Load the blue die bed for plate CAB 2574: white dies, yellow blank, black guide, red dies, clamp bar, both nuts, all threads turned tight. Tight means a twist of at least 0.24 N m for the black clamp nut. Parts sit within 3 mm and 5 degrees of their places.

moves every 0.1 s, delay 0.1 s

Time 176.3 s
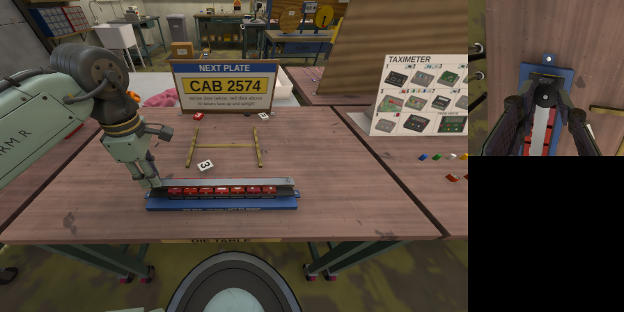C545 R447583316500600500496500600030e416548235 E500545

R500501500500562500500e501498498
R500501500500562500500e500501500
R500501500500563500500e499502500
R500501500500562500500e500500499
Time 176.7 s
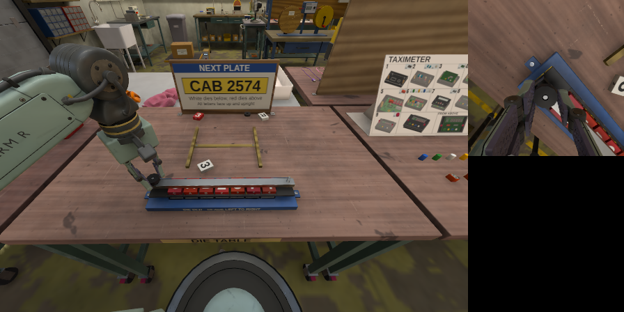C545 R447583315500600500573500568030e416548235 E500545

R500501500500562500500e501498499
R500501500499563500500e501498499
R500501500499562500500e499502502
R500501500500562500500e499502501
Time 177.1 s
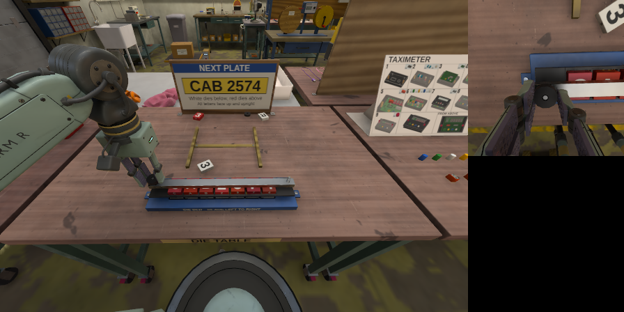C545 R447583315500600500599500487029e416548234 E500545

R500501500500562500500e500500499
R500501501500562500500e501498499
R500501501500563500500e501499499
R500501501500562499500e499503501
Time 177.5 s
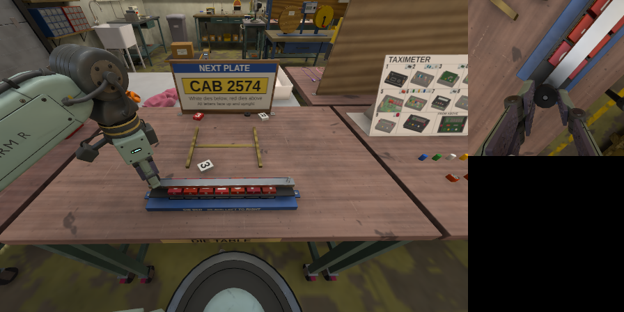C545 R447583315499600500554500416029e416548235 E500545

R500501501500563499500e499502501
R500501501500562500500e499502501
R500501501500563500500e500500500
R501501501500561500500e499502502
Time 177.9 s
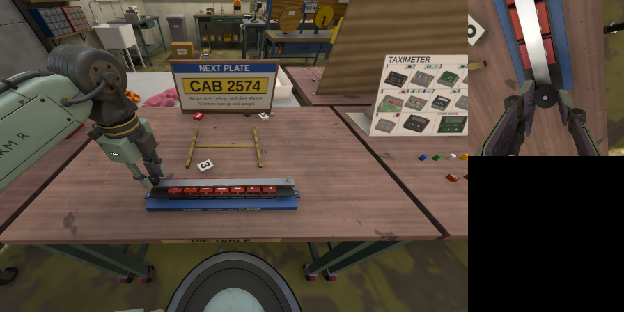C545 R446583315500600500470500405029e416549235 E500545

R501501501500562500500e500500502
R501501501500563500500e500500502
R501501501499563500500e497506505
R501501501499558500510e493516511
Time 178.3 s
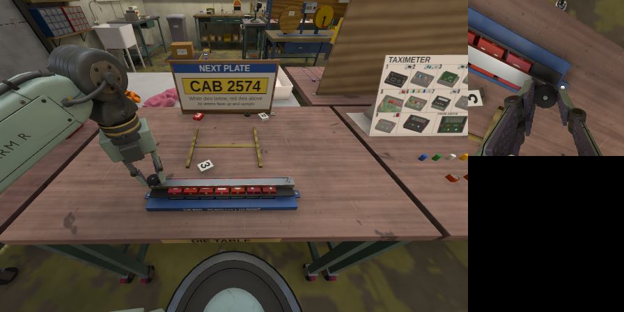C545 R446583315500600501408500462029e416549235 E500545

R501501501500538500500
R501501501500516500500
hold
R500500500500496500500
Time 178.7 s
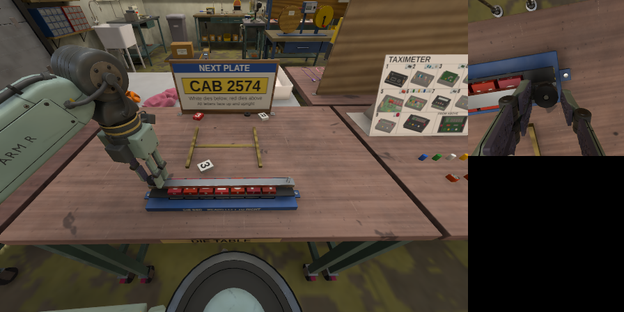C545 R447584316500600500401500516040e413554238 E500545

R500500500500475500500e506486492
R500499500500452500500e512472486
R499499499500440500500
R499500499501438500500e509482489
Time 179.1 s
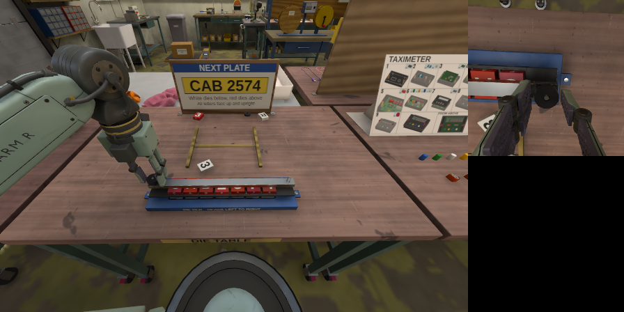C545 R447583316500600500401500484040e416549235 E500545

R499500499501438500500e503495495
R500500499500438500500e500501499
R500500500500437500500e500500500
R500500500500438500500e501498499
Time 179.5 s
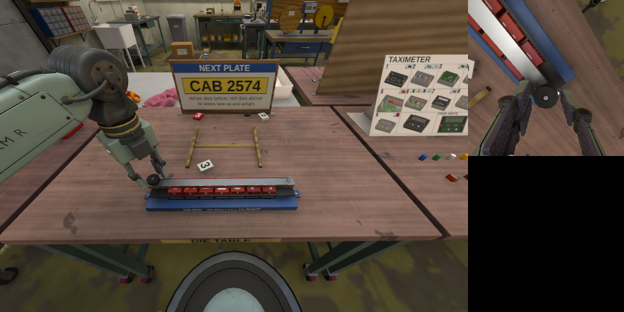C545 R446583315500600500450500414040e418544232 E500545

R500500499500437500500e500499499
R501500499500437500500e499501500
R501500500500437500500e499502501
R501500500500437500500e500500500
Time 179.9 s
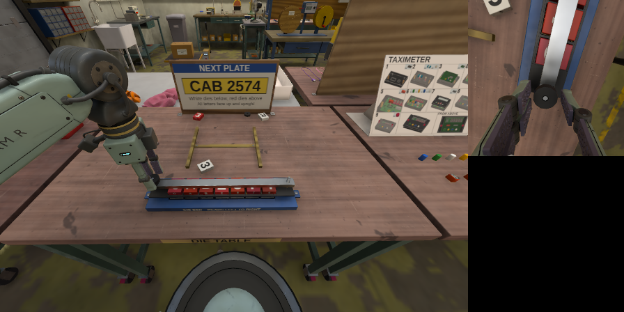C545 R447584315500600500534500406040e418544232 E500545

R500500500500438500500e500500500
R500500500500438500500e500500500
R501500500500437500500e499502501
R501500500500437500500e500500501
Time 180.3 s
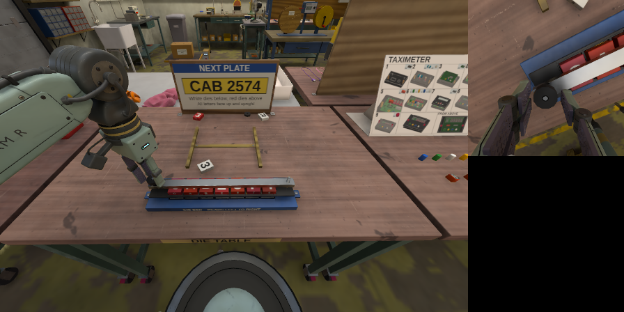C545 R447583315500600500594500466040e418544232 E500545

R501500500500438500500e500500501
R500500500500437500500e501499500
R500500501500437500500e500500501
R500500501500437500500e499501502
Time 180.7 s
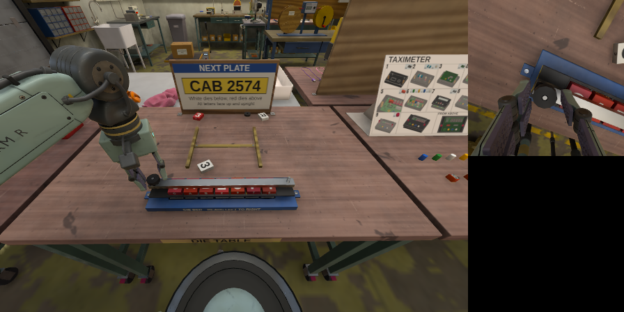C545 R447583315500600500586500551040e418544232 E500545

R500500501500436500500e500499501
R500500500500438500500e500500500
R500500500500438500500e501499500
R500500501500438500500e500500500
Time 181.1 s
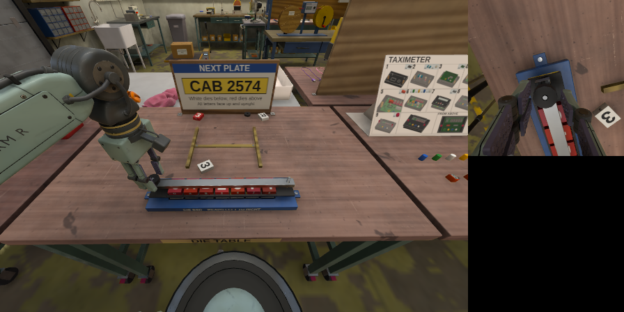C545 R447583315500600500514500599040e418544233 E500545

R499500501500437501500e500500501
R499500500500441501484e498504502
R500500500500461500500
Re498503501
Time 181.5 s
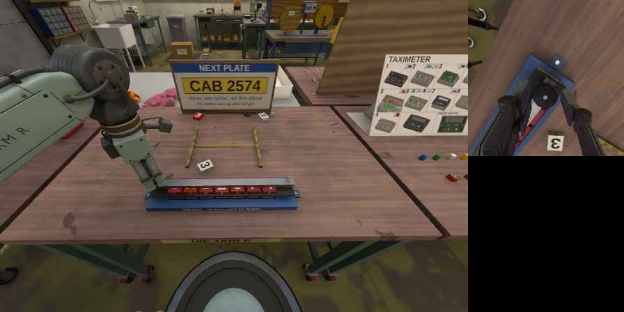C545 R447583316500600500435500576039e418544233 E500545

R500500500
hold
hold
R500500500500500500492
hold
